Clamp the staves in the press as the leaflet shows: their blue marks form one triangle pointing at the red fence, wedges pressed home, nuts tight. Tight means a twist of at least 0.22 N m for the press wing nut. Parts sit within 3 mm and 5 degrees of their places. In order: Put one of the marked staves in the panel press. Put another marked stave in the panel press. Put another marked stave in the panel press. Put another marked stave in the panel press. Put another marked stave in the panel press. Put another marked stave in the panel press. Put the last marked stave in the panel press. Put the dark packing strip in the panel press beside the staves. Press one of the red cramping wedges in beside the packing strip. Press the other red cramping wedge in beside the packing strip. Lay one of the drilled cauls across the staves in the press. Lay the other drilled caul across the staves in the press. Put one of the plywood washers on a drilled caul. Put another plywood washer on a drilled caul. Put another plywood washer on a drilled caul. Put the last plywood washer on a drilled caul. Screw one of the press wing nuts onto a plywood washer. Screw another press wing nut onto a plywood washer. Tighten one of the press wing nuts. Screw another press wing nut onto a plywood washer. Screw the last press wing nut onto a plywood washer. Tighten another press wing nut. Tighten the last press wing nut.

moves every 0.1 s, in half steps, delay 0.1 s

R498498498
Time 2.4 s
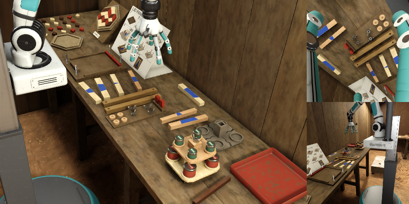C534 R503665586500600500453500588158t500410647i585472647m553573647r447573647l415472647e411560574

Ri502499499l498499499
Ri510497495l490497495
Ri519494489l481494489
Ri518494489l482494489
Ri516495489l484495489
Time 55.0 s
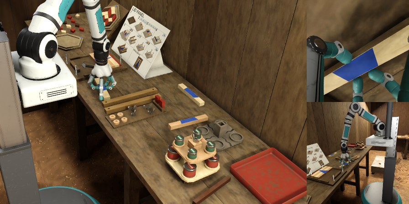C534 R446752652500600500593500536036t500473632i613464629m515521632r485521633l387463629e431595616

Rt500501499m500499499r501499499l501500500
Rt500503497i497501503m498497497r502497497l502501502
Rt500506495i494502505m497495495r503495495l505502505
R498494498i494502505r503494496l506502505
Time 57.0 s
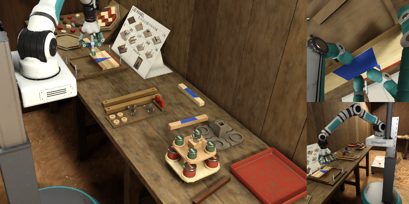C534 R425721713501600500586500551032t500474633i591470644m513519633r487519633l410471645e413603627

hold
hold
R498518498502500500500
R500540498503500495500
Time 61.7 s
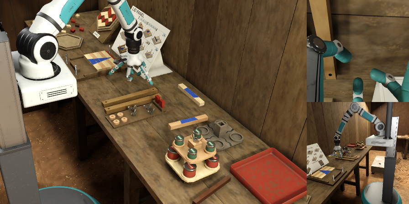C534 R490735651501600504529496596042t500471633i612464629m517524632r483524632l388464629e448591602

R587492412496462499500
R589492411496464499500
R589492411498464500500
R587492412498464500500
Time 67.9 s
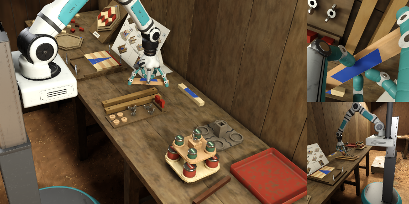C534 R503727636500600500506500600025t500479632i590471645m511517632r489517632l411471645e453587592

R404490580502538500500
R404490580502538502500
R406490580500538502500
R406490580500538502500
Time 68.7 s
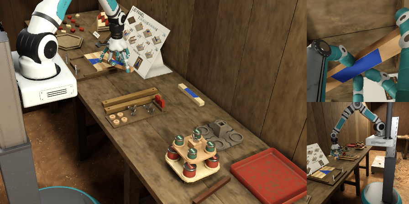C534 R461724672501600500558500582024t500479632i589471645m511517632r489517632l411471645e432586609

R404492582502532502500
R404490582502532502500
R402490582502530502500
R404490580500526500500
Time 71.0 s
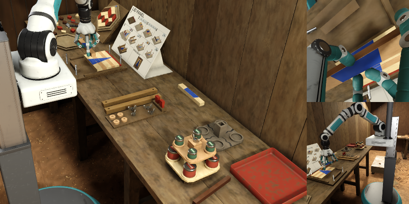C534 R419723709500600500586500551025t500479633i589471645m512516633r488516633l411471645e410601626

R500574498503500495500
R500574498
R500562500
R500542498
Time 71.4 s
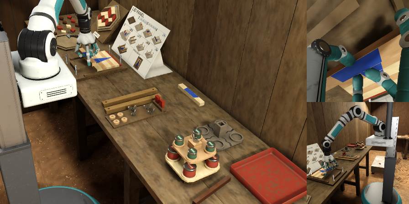C534 R419738710503600501586497551025t500479633i589471645m512516633r488516633l411471645e409609631

R501526496
R502514500
R504512501
hold
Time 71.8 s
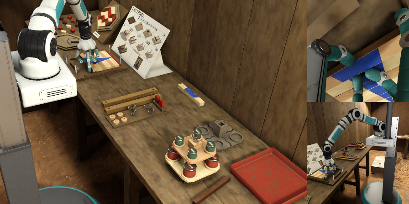C534 R419745710503600501586497551025t500479633i589471645m512516633r488516633l411471645e410614633

R502500498
Rt500507495m502493497r498493497
hold
Rt500505497m500496498r500496498
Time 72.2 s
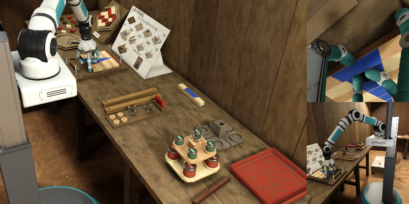C534 R420746710503600501586497551025t500479633i589471645m512516633r488516633l411471645e410615633

Rt500502499m500499499r500499499
Rt500501500m499501500r501501500
Rt500499500r500501500
Rm500501500r500501500
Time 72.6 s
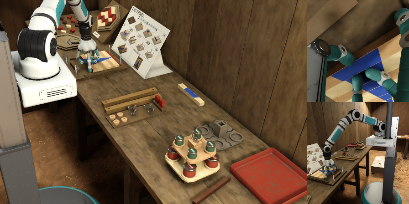C534 R420746710503600501586497551026t500478633i589471645m513516633r487516633l411471645e410615633

Rt500498500m501501500r499502500
Rt500497500i502500499m502503500r498503500l498500499
Rm502503500r498503500
hold
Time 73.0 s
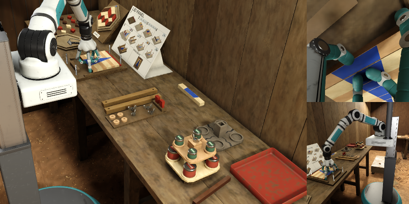C534 R420746710503600501586497551029t500476633i589471645m513518633r487518633l411471645e410615633

Ri510497495l490496494
Ri512496493l489496494
hold
Rl495498497
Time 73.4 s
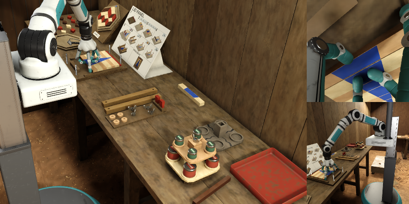C534 R420746710503600501586497551033t500475633i599468640m514520633r485520633l401468640e410615633

hold
hold
R500482498t500497500i503499498m502503500r498503500l496499497
R499466496t500496500i506498496m503504500r497504500l493498495
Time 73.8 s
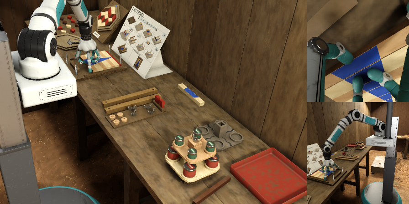C534 R420746710503600501586497551034t500475633i602467637m514520633r485520633l398467638e410615633

R499458496i508497494r498503500l492498494
R499464496i507498495l493498494
R500476498i505498496
Rl497499497
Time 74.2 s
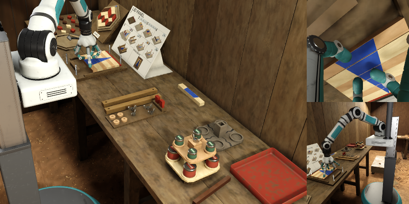C534 R420738710503600502586497551042t500471633i611464631m517523633r483523633l390464631e410610631

R498498498
hold
hold
hold
B500496500
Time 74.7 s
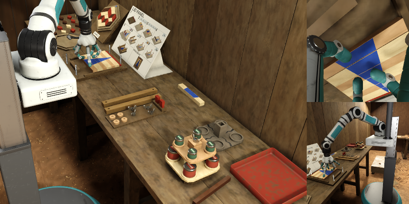C534 R420738710503600501586497551042t500471633i612463630m517524633r483523633l388464629e410610631

B501483500
B502467500
B503456499
B503455499
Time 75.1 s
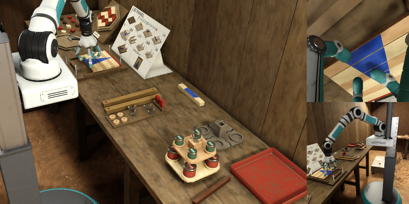C534 R423739705503600501586497551042t500471633i612463630m517524633r483523633l388464629e413609625

B503463500
R494502503500500498500 B502478500
Ri500500499
hold
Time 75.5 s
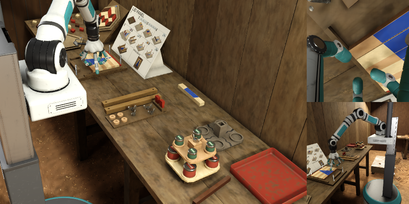C534 R433738690503600502586497551042t500471633i612463630m517524633r483523633l388464629e422610612

Ri501500499
Ri504499496
R505494493i504499496
hold
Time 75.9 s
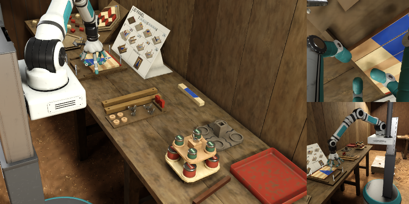C534 R431739692504600501586496551042t500471633i610464632m517524633r483523633l388464629e421610612

hold
hold
R518494490500492500500
R541492482500480502500
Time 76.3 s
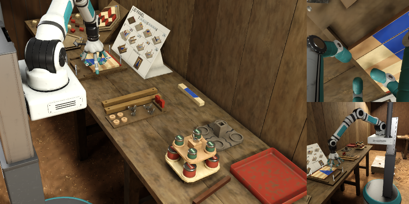C534 R432738691504600501586496551042t500471633i610464632m517524633r483523633l388464629e422610612

R568488472498464502500
R583486465496450503500
R588486462496440503500
R589486464496434503500
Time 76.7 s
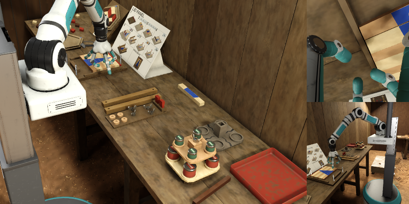C534 R445737686502600501571498571042t500471633i610464632m517524633r483523633l388464629e429607609

R587486465494430503500
R585488465494426501500
R581488468494424499500
R579486468494422499500
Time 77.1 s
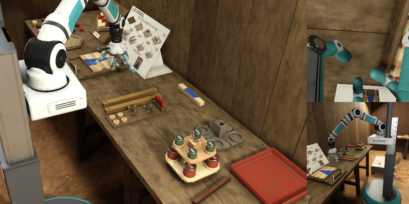C534 R464734679500600498526502596042t500471633i610464632m517524633r483523633l388464629e439606606

R579488468494422499500
R577488469494422499500
R575488467493422497500
R575488469495420495500
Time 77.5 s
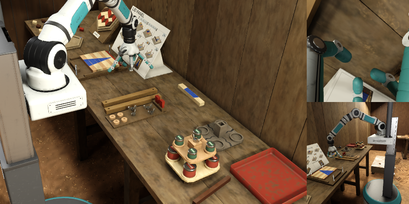C534 R482732672502600494469507595042t500471633i610464632m517524633r483523633l388464629e447606603

R575488469495420495500
R577488469495422495500
R577490469497422494500
R579492466496422493500
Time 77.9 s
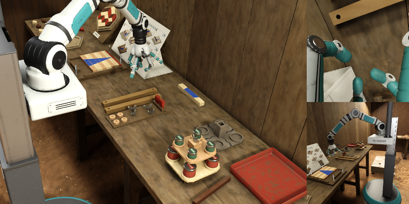C534 R501730665510599493418512556042t500471633i610464632m517524633r483523633l388464629e454605599

R581492466498424492500
R581492468499426494500
R585494467499428494500
R589496464501430494500
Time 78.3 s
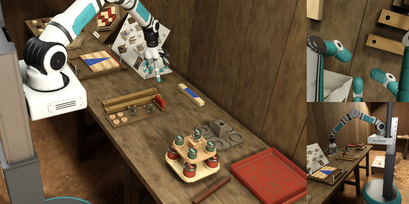C534 R516729660516599499402516510042t500471633i610464632m517524633r483523633l388464629e459604595

R595500463503434493500
R599502464503440493500
R601506466501456496500
R599508466500474498500
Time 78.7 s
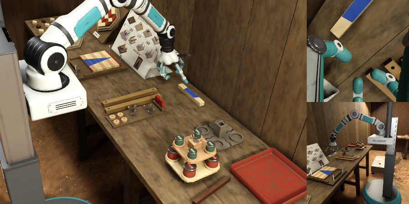C534 R537729653518598508409520462042t500471633i610464632m517524633r483523633l388464629e469606588

R580510472500488498500
R555508481
R527504491
R507498496
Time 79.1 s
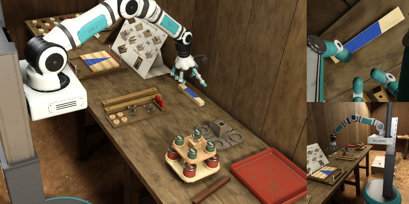C534 R554732647518598510415520451042t500471633i610464632m517524633r483523633l388464629e477616585

R499498496
hold
R499500496
R504516497
R509534496
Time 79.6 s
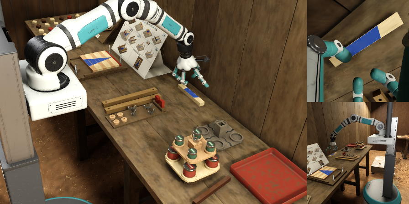C534 R556732647518598510415521452042t500471633i610464632m517524633r483523633l388464629e478618585

R517552495
R519564492502498500500
R515564493
R509554496
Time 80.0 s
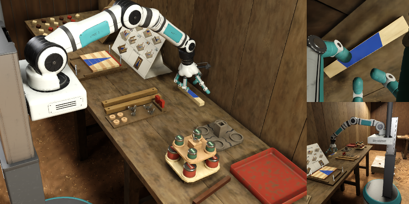C534 R559743647518598510415521451042t500471633i610464632m517524633r483523633l388464629e481626586

R504540497
R501528496
hold
R498502498
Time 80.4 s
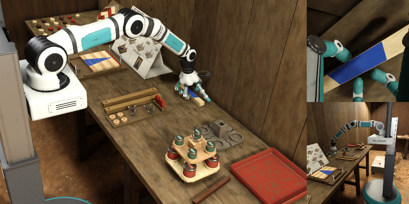C534 R561752646518598511415521451042t500471633i610464632m517524633r483523633l388464629e482635586

hold
hold
Rt500503500i503499497m499498500r501498500
Rt500506500m497496500r503496500
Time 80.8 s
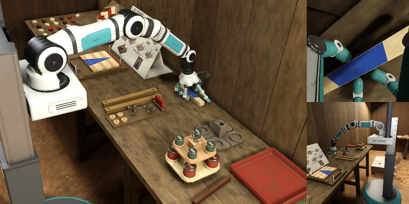C534 R560753646518598511415521451042t500471633i610464632m517524633r483523633l388464629e482635586

Rm497496500r503496500
Rt500505500m497496500r503496500
R499498496t500498500m497496500r500499500
Rt500501499i502499498m499499499r501498499
Rt500504497i500500499m498497497r502497497l503501503
Rt500508495i497501503m498496496r504495496l506502505
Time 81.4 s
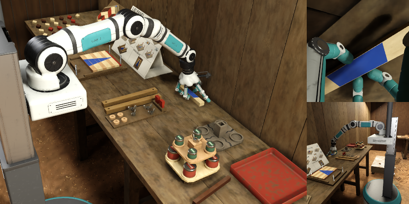C534 R560753646518598511415521451033t500475633i611464631m514519633r486519633l388464629e482635586

R498494498i494502505
R492474500i494502505m498495497r503494497l506502505
R480454502500504500500t500506497i494502504l506502505
R453436507500516500500i495502504m498494497l506502505
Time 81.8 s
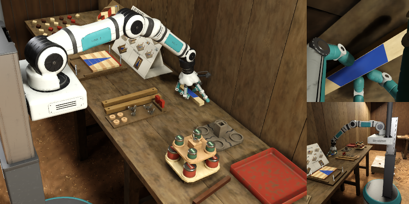C534 R560751646518598511415521451030t500477631i605466636m513519632r488519632l393465634e482633586

R423432513498528502500t500505498i496501503l506502504
R405440517499538504500i495501503r501493496l506502504
R398452518499546504500i499500501l507502504
R396462518499554504500l507502504
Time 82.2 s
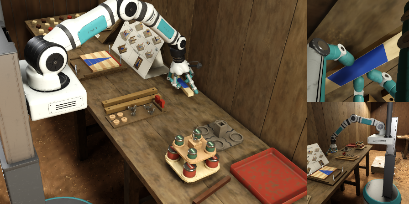C534 R546739649519598507408520468030t500477632i599468640m513519632r488519633l401468640e474616588

R396466518499556504500i499501501m499494497l506502503
R398472518499560506500i499501501l505502503
R400476520501562506500i500500499r501493496l504501502
R400478520501564506500
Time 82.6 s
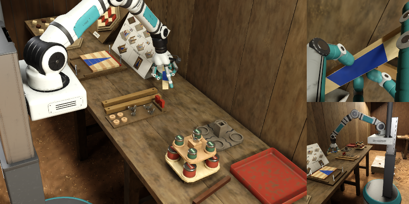C534 R523732654517598499402517508029t500477632i598468641m512519632r487519633l408470644e463605592

R402480519501564506500
R404482521501566506500
R405482525503566504500
R408484528503568504500
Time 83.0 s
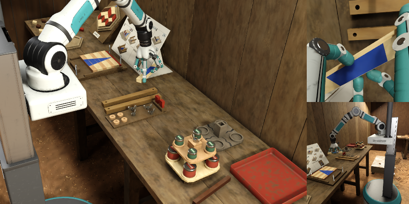C534 R502728658512599493416514553029t500477632i595469643m512519632r487519633l410471645e453600596

R408484530505568505500
R410486532505568505500m500494497r500493496
R410486532505568503500
R409488536505568503500
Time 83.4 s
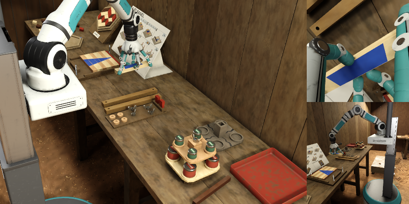C534 R482725665506599491452510587029t500477632i595469643m512519632r487519632l410471645e445598599

R410488538505568503500
R412490542504566501500
R413490544504566501500
R411492544506564501500
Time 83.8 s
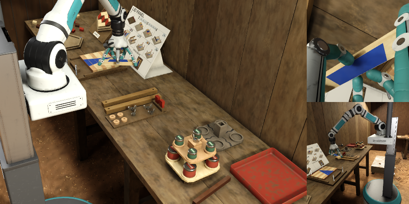C534 R463723674501600493500507600029t500477632i595469643m513518632r487518632l410471645e437597602

R409492546506564499500
R410492550504562499500
R408494553504560499500m501494497
R409494557504556499500
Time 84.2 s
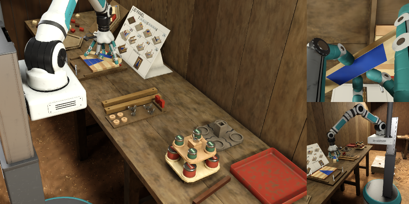C534 R443722685499600496546504589029t500477632i595469643m513518632r487518632l410471645e428599605

R408494559504554499500
R410496560504548497500
R415496557504542497500
R434496546502530500500
